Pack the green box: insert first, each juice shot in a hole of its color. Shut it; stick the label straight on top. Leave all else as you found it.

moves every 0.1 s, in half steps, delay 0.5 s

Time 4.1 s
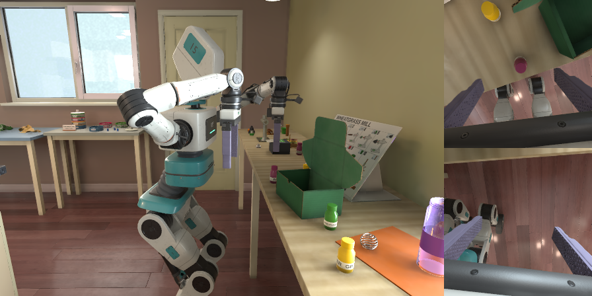C514 R509562463500600500480500402128e445514427 L560566529500600500480500402128e546511601

hold
R500496500 L500496500
R500486500e500486500 L500486500e500486500
R500470500e500470500 L500470500e500470500
R500458500e500458500 L500458500e500460500
R500450500e501454502 L500450500e499456498
R500450500e501454502 L500452500e497454499
R500458500e500458500 L500456500e500458500
R500458500e500458500 L500458500e500458500
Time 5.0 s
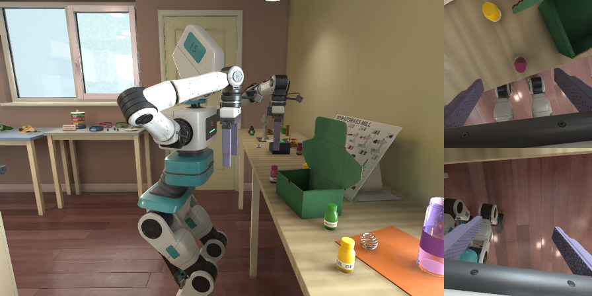C514 R509559463500600500480500402128e445511427 L560562529500600500480500402128e546508601

R500458500e500458500 L500458500e500458500
R500458500e500458500 L500458500e500458500
R500458500e500458500 L500458500e500458500
R500460500e500458500 L500460500e500458500
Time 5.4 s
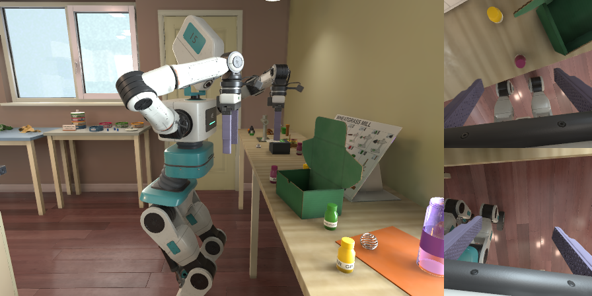C514 R509549463500600500480500402128e445504427 L560553529500600500480500402128e545501601

R500460500e500458500 L500460500e500458500
R500462500e499460498 L500462500e500460500
R500472500e501466497 L500472500e503464501
R500486500e500480496 L500486500e503478501
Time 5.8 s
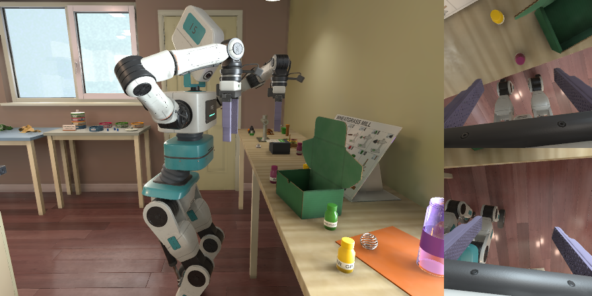C514 R509540463500600500480500402128e445494427 L560543529500600500480500402128e545491601

hold
L500500500
hold
hold
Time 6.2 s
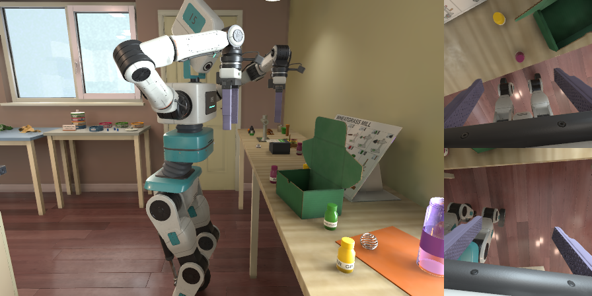C514 R509531463500600500480500402128e445485427 L560535529500600500480500402128e545482601

L502498508500498500500
L509494543503492496500
L517490584506484490500
L519488605507480487500
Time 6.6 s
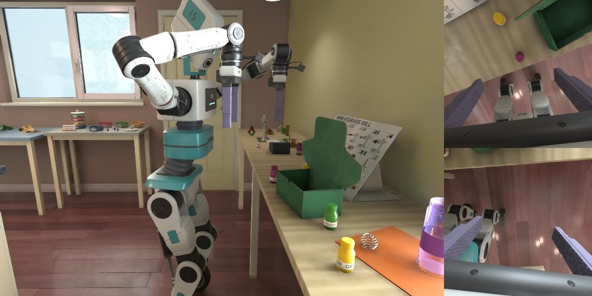C514 R509531463500600500480500402128e445483427 L560534529500600500480500402128e546480602

L517488606505478488500e489482587
L518488603505478488500e484484585
L518488603507480487500e481490580
L519488605508480489500e480496578
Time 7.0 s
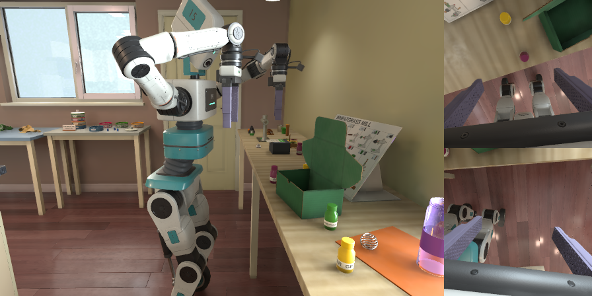C514 R509531462500600500480500402128e445483427 L561533535502600501484502401128e546479605

L519488605505480488500e477498576
L520488602505480488500e473502578
L518488603505480488500e469506575
L518488603504480486500
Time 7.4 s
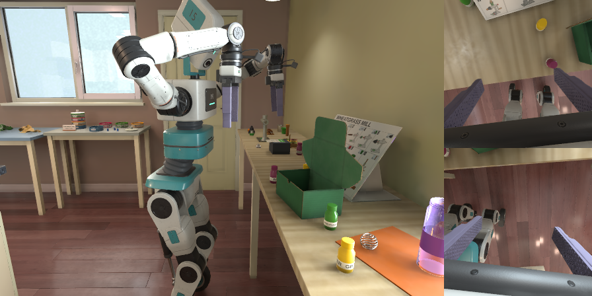C514 R509530463500600500480500402128e445483427 L566531561513599507503507400128e543476629

L520488602504480486500e458504570
L521488604504480486500e451500566
L519486605503480485500e452510564
L518486603503480485500
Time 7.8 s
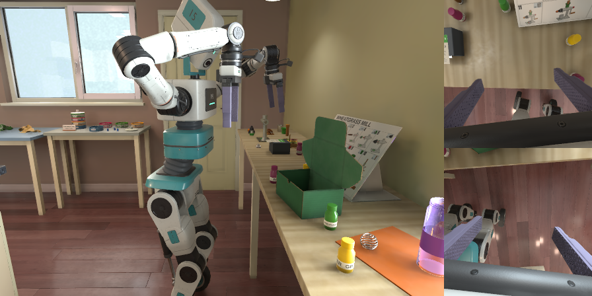C514 R509530463500600500480500402128e445483427 L570528584520597513518509402128e537476647

L518488603503480485500
L518488603503482485500
L518486603501482484500
L518486603501480484500e457538547
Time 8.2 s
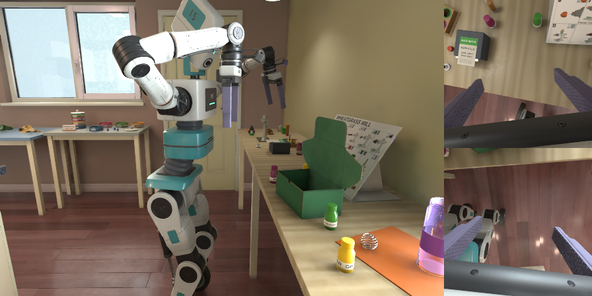C514 R509530463500600500480500402128e445483427 L575525606528594518534508406128e528478662

L519488596501482486500e460534539
L511494560502490490500
L504498520
hold
